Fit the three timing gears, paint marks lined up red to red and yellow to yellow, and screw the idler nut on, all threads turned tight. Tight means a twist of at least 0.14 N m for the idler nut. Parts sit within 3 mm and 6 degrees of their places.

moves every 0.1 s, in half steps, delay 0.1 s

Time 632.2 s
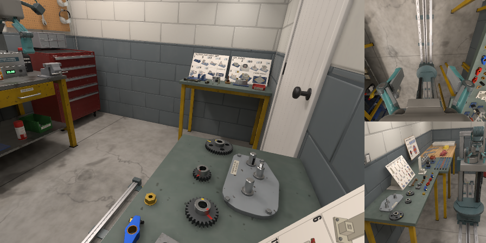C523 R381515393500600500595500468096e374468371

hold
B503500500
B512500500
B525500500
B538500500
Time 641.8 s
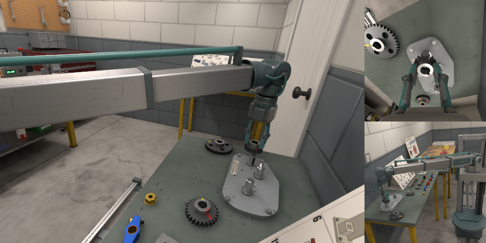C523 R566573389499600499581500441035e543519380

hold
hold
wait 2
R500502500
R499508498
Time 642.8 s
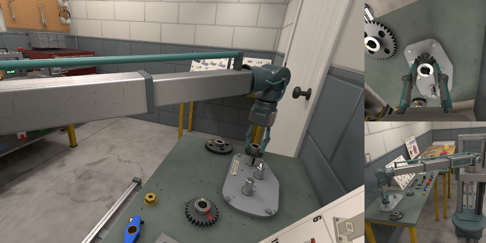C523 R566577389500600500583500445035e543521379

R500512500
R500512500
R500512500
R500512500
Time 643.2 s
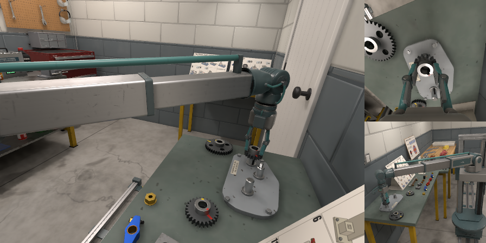C523 R566579389500600500583500445035e543523379

R500512500
R500512500
R500510500
R500510500
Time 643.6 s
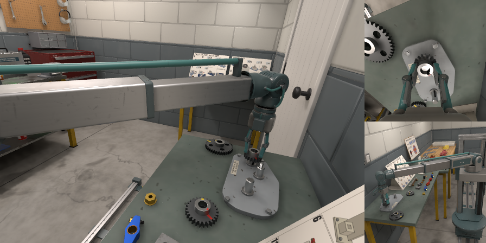C523 R566581389500600500583500445035e543526379

R500510500
R500512500
R500512500
R498512499
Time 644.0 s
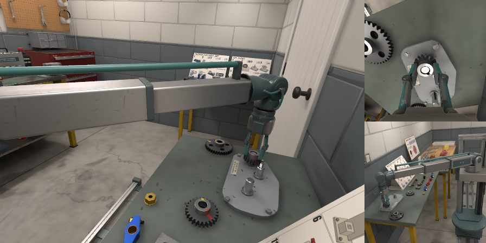C523 R566583389500600500583500445035e543528379

R498510499
R500510500
R500512500
R500512500
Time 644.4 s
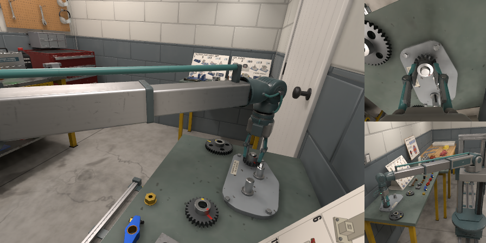C523 R566586389500600500583500445035e543529379

hold
R500498500
hold
hold
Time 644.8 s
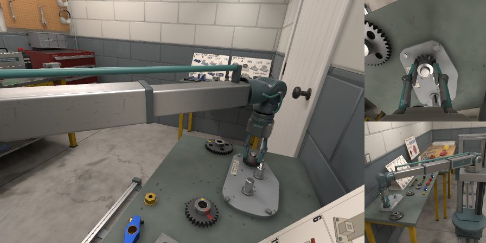C523 R566586389500600500583500444035e543530379

hold
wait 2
R500500500502500501522
hold
hold
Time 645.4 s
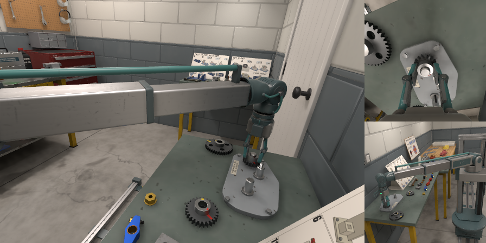C523 R566586389500600500583500445036e543530379

hold
hold
hold
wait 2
R500484500500500500504
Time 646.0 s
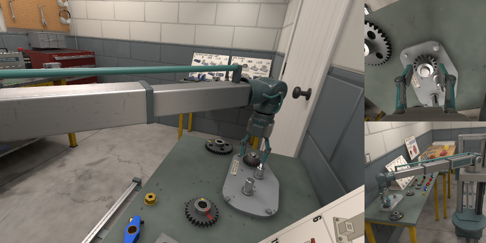C523 R566586389500600500583500445057e543530379

R497464503
R483436522
R465422546
R443436579498498499500
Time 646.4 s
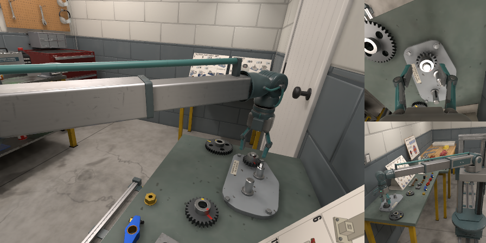C523 R565579391500600501583500444061e543525379

R425466603
R414500618
R412522618500498500500
R430548594
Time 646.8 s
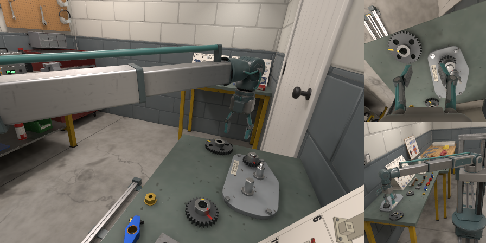C523 R552573408500600500584499445061e532518394

R451568567500498500500
R475570534
R488556517
R496530505
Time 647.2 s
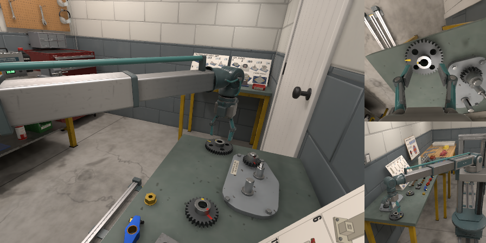C523 R544584419500600499584499446061e522527406

hold
hold
hold
R501510498
R501520498501500502500
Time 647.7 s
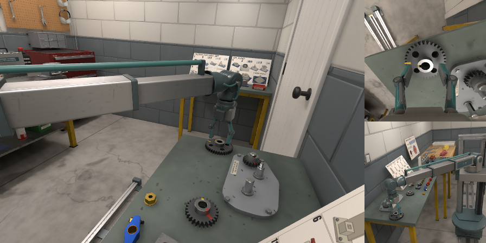C523 R543587419500600499584499446061e522530406

R500526500
R502520501
R502512501
hold
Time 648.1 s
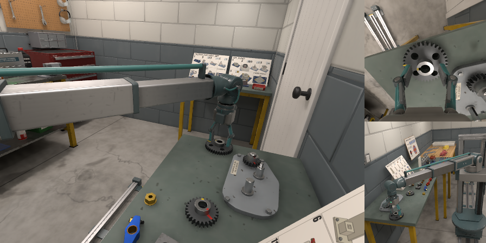C523 R543590419499600500584501446061e523534406

R500502500
R500500500500500500466
hold
hold
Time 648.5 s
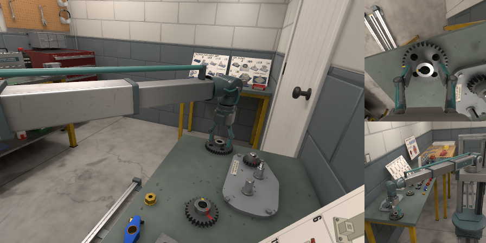C523 R543591419499600500584501446061e523534406

hold
hold
hold
hold
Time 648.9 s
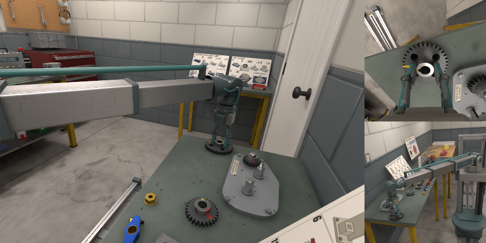C523 R543591419499600500584501446039e523534406

hold
R500482500
R501458498500502500500
R500414492500512500500
R500378479501528498500
R505376441501552498500
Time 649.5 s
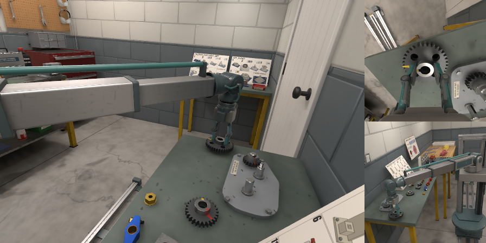C523 R544586419499600500583501445039e523529405

R511400401501574498500
R516440365500590500500
R519472349500596500500
R518492343500598500500
